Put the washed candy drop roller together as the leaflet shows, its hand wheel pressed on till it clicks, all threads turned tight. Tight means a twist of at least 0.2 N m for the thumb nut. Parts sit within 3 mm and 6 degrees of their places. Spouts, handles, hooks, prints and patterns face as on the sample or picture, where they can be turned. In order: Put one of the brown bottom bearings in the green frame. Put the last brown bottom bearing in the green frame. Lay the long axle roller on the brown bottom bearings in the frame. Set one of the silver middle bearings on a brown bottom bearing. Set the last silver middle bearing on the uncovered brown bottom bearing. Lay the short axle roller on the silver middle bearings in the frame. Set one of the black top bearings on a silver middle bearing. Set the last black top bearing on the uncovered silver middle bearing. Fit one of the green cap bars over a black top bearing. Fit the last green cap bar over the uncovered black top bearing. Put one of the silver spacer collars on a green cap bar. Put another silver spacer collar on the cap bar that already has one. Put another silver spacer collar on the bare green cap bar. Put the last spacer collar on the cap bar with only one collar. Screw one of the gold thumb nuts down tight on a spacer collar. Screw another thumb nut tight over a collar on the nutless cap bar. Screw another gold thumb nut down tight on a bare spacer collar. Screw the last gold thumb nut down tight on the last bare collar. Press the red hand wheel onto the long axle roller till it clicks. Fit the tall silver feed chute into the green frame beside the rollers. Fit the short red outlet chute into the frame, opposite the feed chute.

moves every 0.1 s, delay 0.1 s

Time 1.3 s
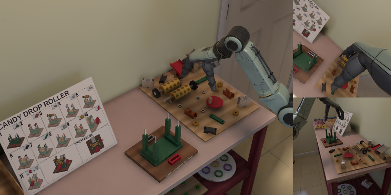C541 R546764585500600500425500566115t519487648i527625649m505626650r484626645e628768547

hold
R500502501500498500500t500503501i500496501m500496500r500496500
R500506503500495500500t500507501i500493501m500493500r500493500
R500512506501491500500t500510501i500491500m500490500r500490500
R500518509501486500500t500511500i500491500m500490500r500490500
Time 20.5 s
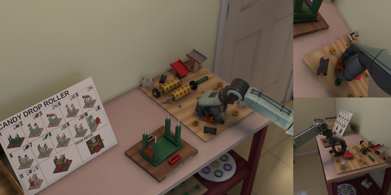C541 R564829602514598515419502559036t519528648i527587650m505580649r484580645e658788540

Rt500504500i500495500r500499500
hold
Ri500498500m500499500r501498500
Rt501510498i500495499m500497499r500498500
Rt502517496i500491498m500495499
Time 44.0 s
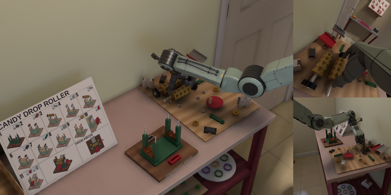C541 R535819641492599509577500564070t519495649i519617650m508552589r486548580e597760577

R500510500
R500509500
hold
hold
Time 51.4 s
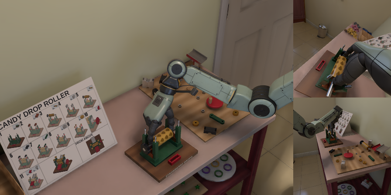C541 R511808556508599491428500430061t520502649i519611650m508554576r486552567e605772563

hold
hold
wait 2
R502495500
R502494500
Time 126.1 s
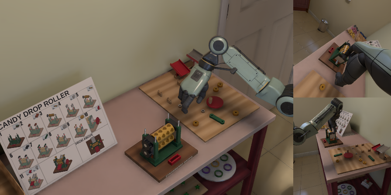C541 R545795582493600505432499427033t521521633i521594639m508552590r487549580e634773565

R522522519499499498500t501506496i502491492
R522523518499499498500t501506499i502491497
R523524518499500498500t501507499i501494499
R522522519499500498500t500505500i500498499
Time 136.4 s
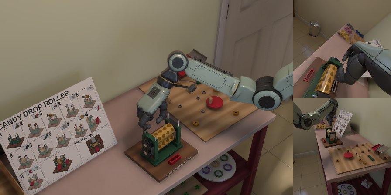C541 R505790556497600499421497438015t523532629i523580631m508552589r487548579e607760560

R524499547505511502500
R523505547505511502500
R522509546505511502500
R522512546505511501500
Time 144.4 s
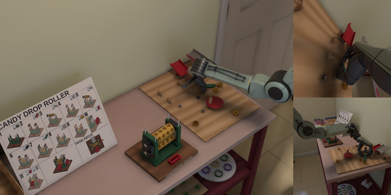C541 R561833659540591514467500594005t523537629i525569631m508553580r487550570e622764576

Rt500504499i500496499
hold
hold
hold
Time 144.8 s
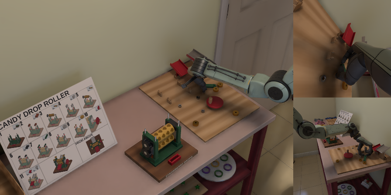C541 R561832659540591514467500594005t523537630i524569631m508553580r487550570e622764576

Rt500503498i500497498
Rt500501499i500499499
Rt500499500i500501500
hold
Rt500498500i500501500
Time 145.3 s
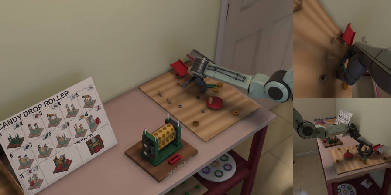C541 R561832659540591514467500594006t523536629i524570631m508553580r487550570e622764576

Rt500497500i499506500m500499504r500499504
Rt500498500i499506500m500499506r500499506
Rt499501500m500500507r500499507
Rt500503499m500499504r500499505
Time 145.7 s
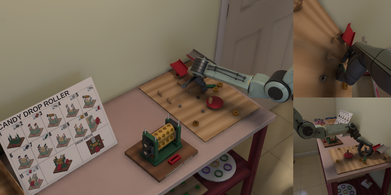C541 R561832659540591514467500594011t523534629i523575631m508552585r487549575e622764576

R500494500i500500499m500500503
R500484500t500500499i500502499m500500502r500500502
R500472500t500497500i500504499
R501461500
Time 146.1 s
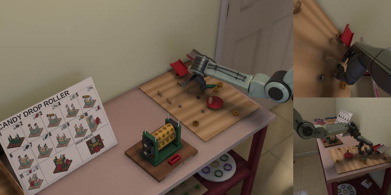C541 R561828659540591514467500594010t523536628i523577630m508552589r487548579e623765575

R502455500499502502500m500500501
R505455501499504505500
R510465502498508512500
R515479502496512518500
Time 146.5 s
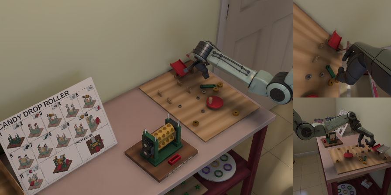C541 R562809659534593512471498596014t522533629i523580630m508552590r487549580e626767575

R518489502495514520500
R517496502496514519500
R513508501497511514500
R508520501498507510500
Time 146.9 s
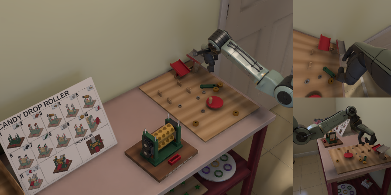C541 R568805659506600502491499600014t522533629i523580630m508552590r487549580e635771574

R504528501
R501532500
R500534500500500500500
R500532500
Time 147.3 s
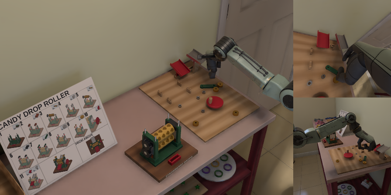C541 R569818660500600500495500600014t522533629i523580630m508552590r487549580e638772572

R500525500
R500518500
R500509500
hold
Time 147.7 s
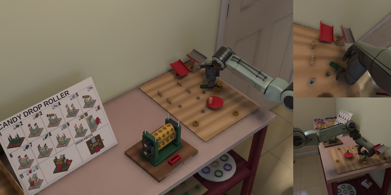C541 R569828660500600500495500600014t522533629i523580630m508552590r487549580e639773571

hold
hold
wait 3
R500504499500499500500
R500509498
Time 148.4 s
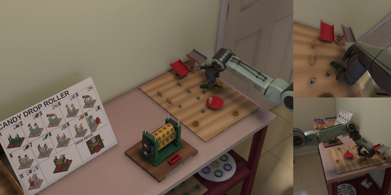C541 R569829659500600500495500600014t522533629i523580630m508552590r487549580e639773571

R500512498500499500500
R500512499
R500510500
R500508500t500502500i500499500
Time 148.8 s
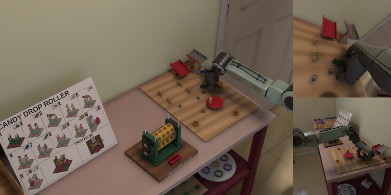C541 R569834659500600500494500600014t522533629i523580630m508552590r487549580e639773571

R500505500t500505500i500496500
hold
Ri500496501
Ri501496501
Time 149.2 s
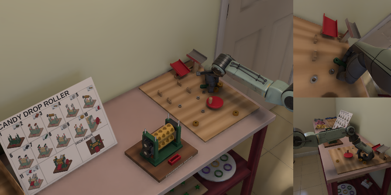C541 R569835659500600500494500600007t523538629i524576630m508552590r487549580e639773571

Ri501496501
Rt500502500i501496501
Rt500499500i499500500
Rt500500499i500499499m500500499r500500499
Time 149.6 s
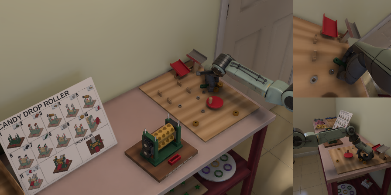C541 R569835659500600500494500600005t522538629i524573631m508552590r487549580e639773571

Rt500503498i500496498m500500496r500500497
Rt501505497i501494498r500500496
R500497500i501495498m500500496
R500494500t501506498i501495498m500500496r500500497
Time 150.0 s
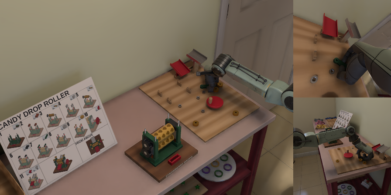C541 R569835659500600500494500600004t523539628i524571630m508552586r487549576e639773571

R500491500m500500496r500500497
R500488499500499500500m500500496r500500497
R497480495500496500500t500506498i501494498m500500496r500501497
R494475489500492500500m500500496r500501497
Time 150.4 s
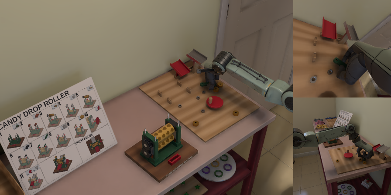C541 R569829658500600500491500600004t523539628i524572630m508552580r487549572e640773570

R490478480500486500500
R486483472500481500500m500501497r500501497
R484485469500478500500
R483486469500477500500
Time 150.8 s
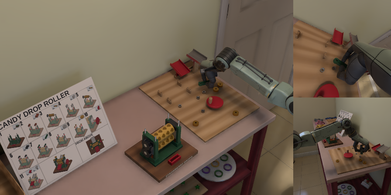C541 R563821647500600501465499594004t522539628i524571630m508553576r487550569e643775565

R483487469500478501500m500501499r499501499
R484486469499478501500
R484487469499477500500
R483487469500478500500
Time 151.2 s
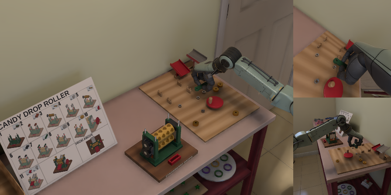C541 R556815633500600501435499576004t522539628i524571630m508554575r486551568e646777561

R484486469500478501500
R484487469499477501500
R484487469499477500500
R483486469499478500500
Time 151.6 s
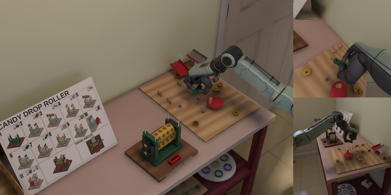C541 R549809619499600502413498549004t522539628i524571630m508554575r486551568e646777560

R483487469499478501500
R483487469499478501500
R483486469499478500500
R484486468499477500500
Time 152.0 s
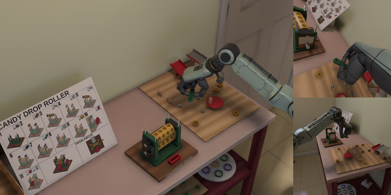C541 R542803605498600501401498517004t522539628i524571630m508554575r486551568e642776561

R484486469499477501500
R483486469499478500500
R483484469499478500500
R483484469499477500500
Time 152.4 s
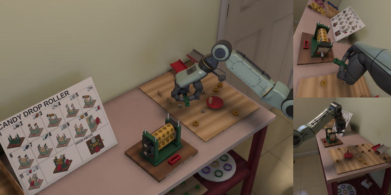C541 R534796590498600501402498482004t522539628i524571630m508554575r486551568e634773563

R483486469499477500500
R483488469499478500500
R484491470498479500500
R485494472498480500500
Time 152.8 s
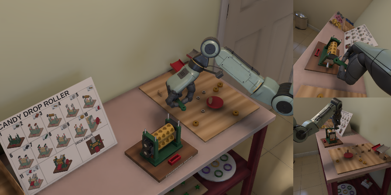C541 R527791576498600499413498450004t522539628i524571630m508554575r486551568e624769564

R487498475499482500500
R489502478499484501500
R493508486499490501500
R497512495500496500500
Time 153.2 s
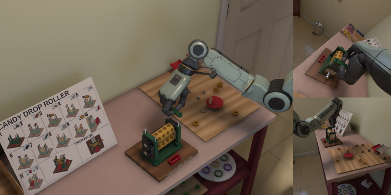C541 R522793567498600498427497431004t522539628i524571630m508554575r486551568e618766564

R499508499
R500502500
hold
hold
hold
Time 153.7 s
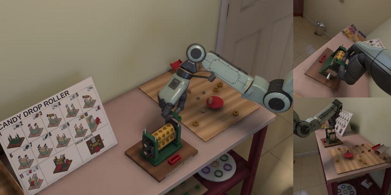C541 R522795567498600498428497431004t522539628i524571630m508554575r486551568e618766564

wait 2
R501502501499502500500
R501504501499503499500
R500506500
R500506500500501500500
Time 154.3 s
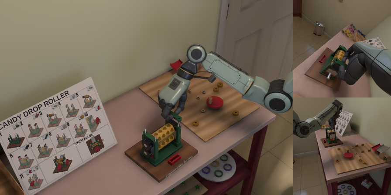C541 R522796567498600497426497433004t522539628i524571630m508554575r486551568e619766564

R500504500
R500501500
hold
hold
R500506500
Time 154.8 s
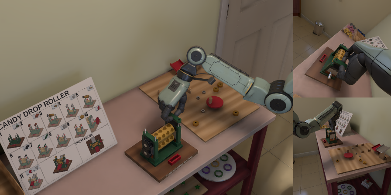C541 R522798567498600497426497433004t522539628i524571630m508554575r486551568e619766563

R500513500
R501514500t502505499i501493497
R500511500
hold
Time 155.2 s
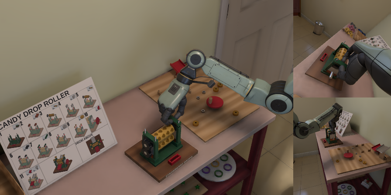C541 R522803567498600497426497433005t523539629i524571630m508554575r486551568e620767563

R500501500
hold
hold
Rt500503499i500497498
Rt500501500i500499500
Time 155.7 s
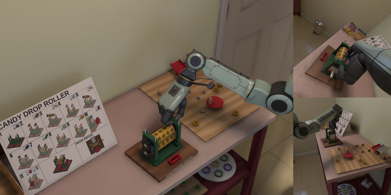C541 R522803567498600497426497433005t523538629i524571630m508554575r486551568e621767563

Rt500499500i500501500
hold
Rt500499500i500502500
hold
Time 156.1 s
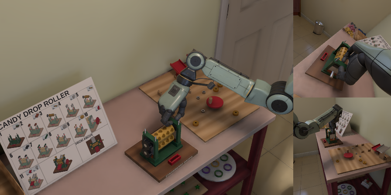C541 R522804567498600497426497433007t523537629i524572630m508554575r486551568e621767563

Rt500494501i499506500m500500501r500500501
Rt500494500i499509500m500499506r500498505
Rt500497499i499509500m500499507r501499506
Rt500501499i499507501m500500507r501499506
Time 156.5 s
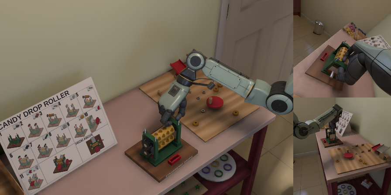C541 R522804567498600497426497433016t523531629i523579630m508553579r486550571e621767563

R500496500m500500507r500499506
R500490500m500499506r500498505
R502480502500501500500t500503500i500497500m500499505r500499504
R505470507500504500500i501495500
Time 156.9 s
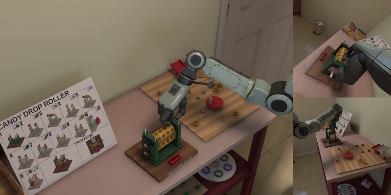C541 R522800567498600497426497433016t523533629i523584631m508553588r486548578e620767563

R512472517500509500500i501495500
R522485530500515499500t500500499i500499499
R527501537500519499500t500502499i500498499m500500497r500500498
R527515537501520499500t500499500i500499500m499500500r500500501
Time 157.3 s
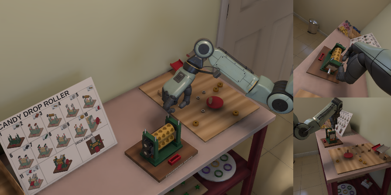C541 R529791577498600498415497447011t523535628i523579630m508552589r487548580e627770565

R526524535501519499500t500499500i500498500r500500501
R526526535501518499500t500502499i501496499m500500499r500500498
R526526535501519499500t500500501i500500501m500500501r500500499
R526525535501519499500t500500501i500501501r500500501
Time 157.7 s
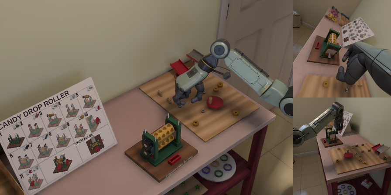C541 R541801593498600499403498474009t523536628i524576630m508552588r487548578e640775563

R527524536501519499500r500500502
R526522537501519499500
R525523535501518499500
R523524531501517499500
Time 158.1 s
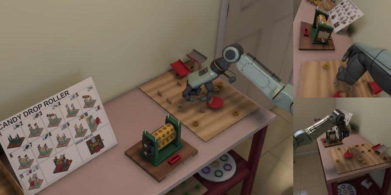C541 R553811609499600499400499504010t523536629i524578631m507552590r487548580e649777561

R517527523501513499500
R509530513501507499500
R504529504
R501523500
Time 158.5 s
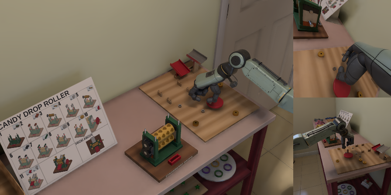C541 R559823618500600499402500520010t523535629i524578631m507552590r487548580e652778559

R500514500
hold
hold
R500500499
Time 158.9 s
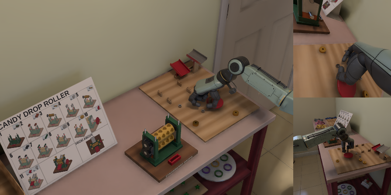C541 R559828618500600500402500520010t523535629i524578631m507552590r487548580e653778559

hold
hold
hold
hold
R499504499
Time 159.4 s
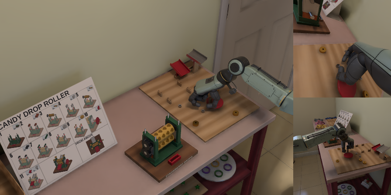C541 R559828618500600500402500520010t523535629i524578631m507552590r487548580e653778559

R499508497
R499511497
R499512498
R500511498
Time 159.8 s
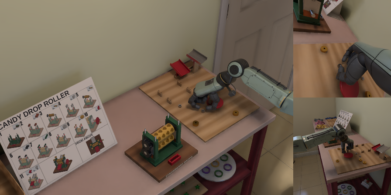C541 R559832617500600500402500520010t523535629i524578631m507552590r487548580e653778558

R501509499
R500505500
hold
hold
